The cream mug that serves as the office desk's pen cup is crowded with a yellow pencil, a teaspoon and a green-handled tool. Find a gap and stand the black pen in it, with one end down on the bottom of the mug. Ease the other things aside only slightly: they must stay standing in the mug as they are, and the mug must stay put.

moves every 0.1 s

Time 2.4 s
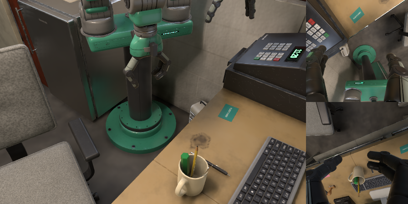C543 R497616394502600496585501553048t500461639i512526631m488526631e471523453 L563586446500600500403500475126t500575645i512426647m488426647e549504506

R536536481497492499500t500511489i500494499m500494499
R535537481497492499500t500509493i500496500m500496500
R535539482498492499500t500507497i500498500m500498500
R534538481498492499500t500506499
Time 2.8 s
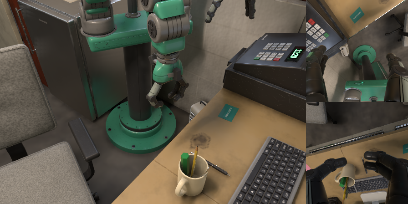C543 R512631386503600494578501562032t500472630i512521631m488521631e481538444 L563586446500600500403500475126t500575645i512426647m488426647e549504506

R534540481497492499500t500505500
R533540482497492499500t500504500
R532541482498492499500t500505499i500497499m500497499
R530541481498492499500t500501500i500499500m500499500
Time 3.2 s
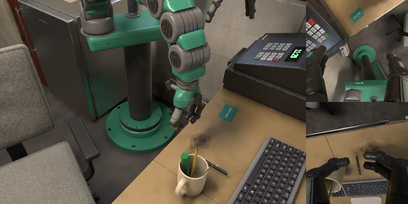C543 R525647378504600493570502571025t500478629i512519630m488519630e490556436 L563586446500600500403500475126t500575645i512426647m488426647e549504506

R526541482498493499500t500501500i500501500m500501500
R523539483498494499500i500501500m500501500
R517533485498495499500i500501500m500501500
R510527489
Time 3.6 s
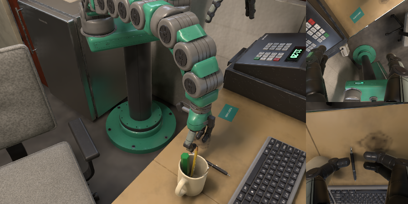C543 R534662371505600492564503577025t500478629i512520631m488520631e496577429 L563586446500600500403500475126t500575645i512426647m488426647e549504506

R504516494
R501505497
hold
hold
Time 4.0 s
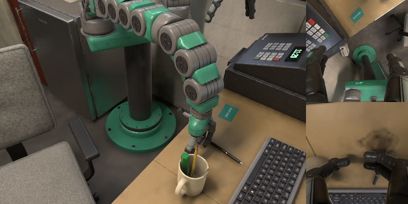C543 R535664370505599491564504577025t500478629i512520631m488520631e497582428 L563586446500600500403500475126t500575645i512426647m488426647e549504506

hold
R511499517501503501500
R523498533503506501500
R531497531504507501500
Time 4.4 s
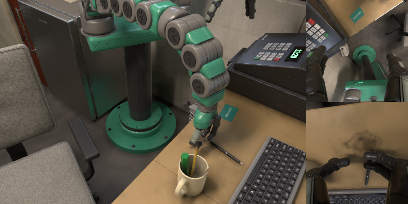C543 R541664378504600493568502573025t500478629i512520631m488520631e500578431 L563586446500600500403500475126t500575645i512426647m488426647e549504506

R530497517504507501500
R520500507502505501500
hold
R500502500
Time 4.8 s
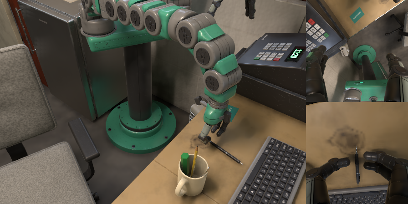C543 R548663381503600495572501569025t500478629i512520631m488520631e507584433 L563586446500600500403500475126t500575645i512426647m488426647e549504506

hold
Rt500503500i500498500m500498500
R501503499501500500500t500503499i500498499m500498499
R501505498t500502500i500498500m500498500
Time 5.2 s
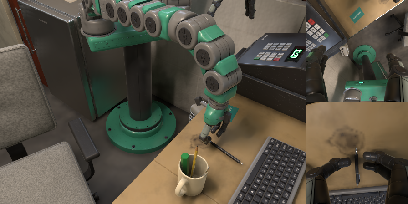C543 R548664381503600496572501569022t500480629i512519630m488519630e507585433 L563586446500600500403500475126t500575645i512426647m488426647e549504506

R502505497t500502499i500498499m500498499
R501504498500501500500t500499500i500500501m500500501
R501506498t500503499i500497499m500497499
R502506498t500500501i500500501m500500501
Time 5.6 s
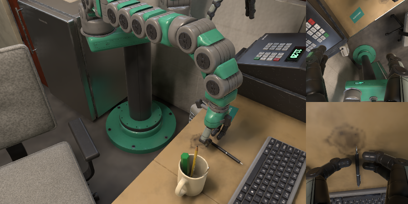C543 R548666380503600496573501568020t500481629i512518630m488518630e507590432 L563586446500600500403500475126t500575645i512426647m488426647e549504506

R502506498e503507500
R501506499
R501505500
R501505500
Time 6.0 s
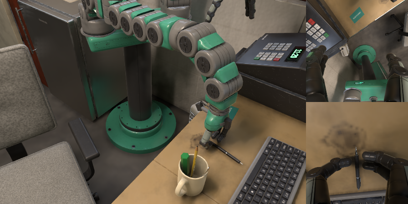C543 R549669380503600496573501568020t500481629i512518631m488518631e508593432 L563586446500600500403500475126t500575645i512426647m488426647e549504506

R500505500
R500505500
R500504500
R500504500
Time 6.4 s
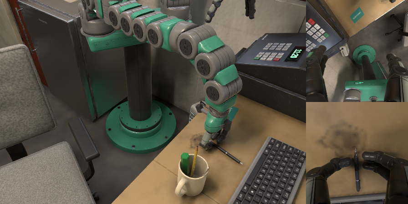C543 R549671380503600496573501568019t500481629i512518630m488518631e508594432 L563586446500600500403500475126t500575645i512426647m488426647e549504506

R500503500
R500500500
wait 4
Ri500501501
Rt500501500i500499501m500498500
Rt500505500i500495500m500495500
Rm500495500
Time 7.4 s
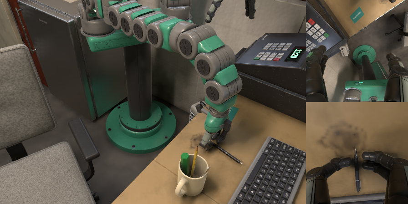C543 R549671380503600496573501568017t500483630i512516631m488516631e508594432 L563586446500600500403500475126t500575645i512426647m488426647e549504506

Rt500504500i500495500m500495500
Rt500503500i500495501m500495500
Rt500503500m500495500
Rt500504500i500495500m500494500
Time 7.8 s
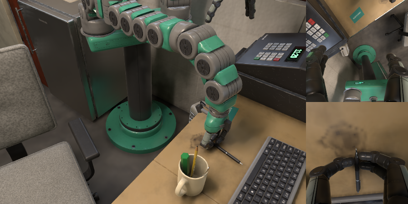C543 R549671380503600496573501568006t500487630i512510631m488510631e508594432 L563586446500600500403500475126t500575645i512426647m488426647e549504506

Rt500499500i500495500m500499500
Rt500500499i500499500m500499499
Rt500503497i500499498m500497497
Rt500506496i500498498m500496497
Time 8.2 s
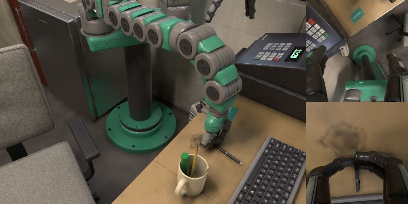C543 R549671380503600496573501568005t500487630i512508631m488509631e508594432 L563586446500600500403500475126t500575645i512426647m488426647e549504506

hold
Rt500505498i500497499m500496498
hold
R500501500
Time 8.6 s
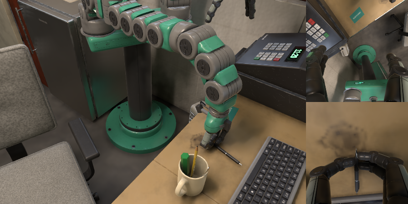C543 R549671380503600496573501568003t500488629i512509630m488509630e508594432 L563586446500600500403500475126t500575645i512426647m488426647e549504506

Ri500496498
hold
hold
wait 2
R500498500 L502499504
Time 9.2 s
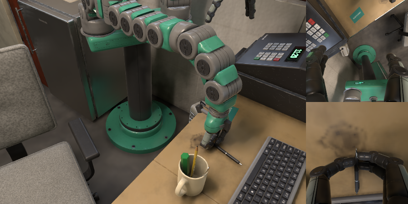C543 R549671380503600496573501568003t500488629i512508630m488509630e508594432 L563586446500600500403500475126t500575645i512426647m488426647e549504506

R500495500 L503497510
R499489501500499500500 L506495518
R497482502499497500500 L509493525
R496472502495491503500 L511491530
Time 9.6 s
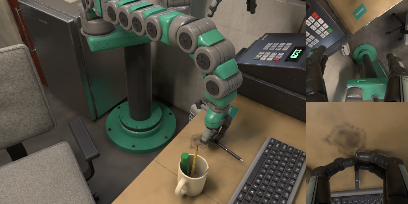C543 R548665380503600495571502571003t500488629i512508630m488509630e508588432 L566584454500600500403500475126t500575645i512426647m488426647e550501512

R494464503491485506500 L511490533
R494459500488481508500 L512489536
R493461499487479510500 L514488538
R494465498487478512500 L514487540
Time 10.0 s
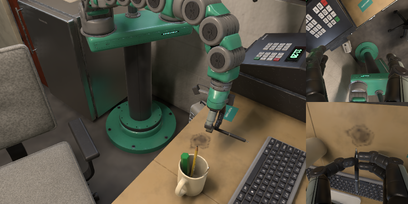C543 R546651380495598480551520584003t500488629i512508630m488509630e508569441 L571580467500600499403500475126t500575645i512426647m488426647e552495526

R494466497487478513500 L514489540
R494471496487478515500 L513490535
R495471495487479516500 L511490530
R495475495488480517500 L508493523
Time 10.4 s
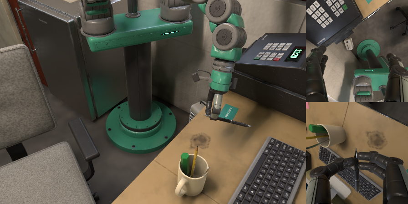C543 R543638378486590459516543589003t500488629i512508630m488509630e511560452 L576576482500600499403500475126t500575645i512426647m488426647e554492540

R496477494489481518500 L506496517
R496477493489482519500 L504498509
R495479493490482521500 L501499503
R495481494490483522500
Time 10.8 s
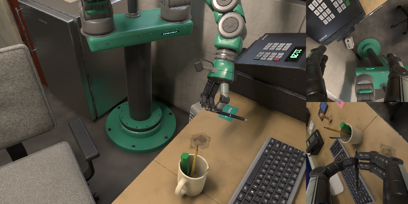C543 R540627374475575439473556579003t500488629i512508630m488509630e514558460 L578575487500600500403500475126t500575645i512426647m488426647e555491544

R495484493490485522500
R496485493490486523500
R495485492491487524500
R496486492491487525500
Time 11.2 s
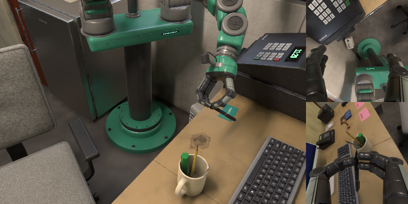C543 R538620371467556424440550563003t500488629i512508630m488509630e518561466 L578575487500600500403500475126t500575645i512426647m488426647e555491544

R496487491491489525500
R497488491491491526500
R497489490491492527500
R496491489491493527500
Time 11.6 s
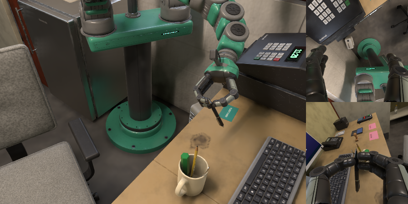C543 R536614366461533414417529548003t500488629i512508630m488509630e521569468 L578575487500600500403500475126t500575645i512426647m488426647e555491544

R496492489490494527500
R496494488490496527500
R495496487489498526500
R493500483487500521500
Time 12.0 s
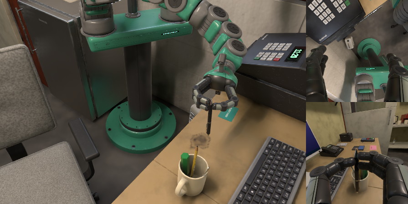C543 R534611361458505409409502542003t500488629i512508630m488509630e522580466 L578575487500600500403500475126t500575645i512426647m488426647e555491544

R492503479485501514500
R493504483488501507500
R496502492
hold
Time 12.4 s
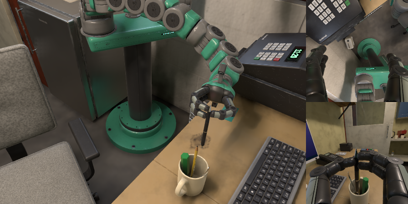C543 R532611355458490410409498542003t500488629i512508630m488509630e521593460 L578575487500600500403500475126t500575645i512426647m488426647e555491544

R499501499499500500500
hold
hold
R498502491501500501500
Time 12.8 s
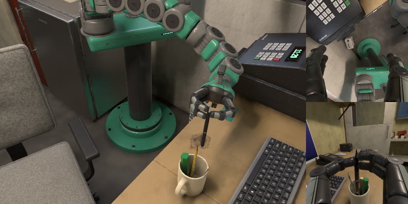C543 R532612355458489410409499542003t500488629i512508630m488509630e521594459 L578575487500600500403500475126t500575645i512426647m488426647e555491544

R496505484503500502500
R497510484503500503500
R499512490503500502500e505504494
R499515495e505505496
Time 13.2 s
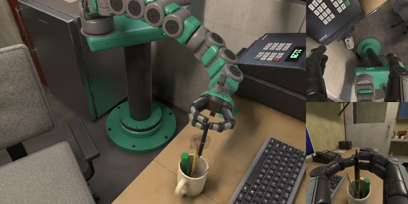C543 R531616349458492410410494543003t500488629i512508630m488509630e521596455 L578575487500600500403500475126t500575645i512426647m488426647e555491544

R500516499
R499519499
R499521499
R499523499
